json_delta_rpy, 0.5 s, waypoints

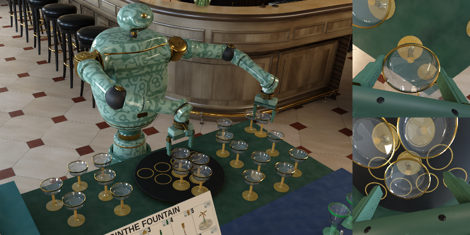R 448 31 158, -3 1 -100, 4 -100 -1, 110. L 406 599 149, -3 1 -100, -88 -48 2, 88. Base. Camera 1699 -846 1136, -73 50 -47, 55 84 3

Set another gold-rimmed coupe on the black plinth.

{"right": {"position": {"x": 16.1, "y": -71.8, "z": 10.0}, "rotation": {"roll": 0.1, "pitch": -0.1, "yaw": 11.3}}, "left": {"position": {"x": 7.7, "y": -78.7, "z": 85.5}, "rotation": {"roll": 0.2, "pitch": -0.2, "yaw": 0.0}, "grip": 0.76}, "base": {"forward": -0.1, "left": 0.2, "turn_left": 0.0}}
